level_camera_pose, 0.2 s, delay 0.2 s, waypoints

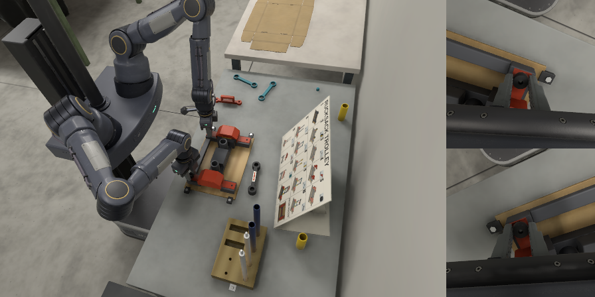R -232 1044 652, 0 100 0, 57 0 82, 23. L -161 1044 873, 0 100 0, 4 0 100, 23. Base. Camera 1095, -8 80 59, 100 10 0
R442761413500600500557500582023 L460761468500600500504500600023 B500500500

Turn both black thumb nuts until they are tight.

R442761413500600500600500510000 L460761468500600500582500558000 B499499500
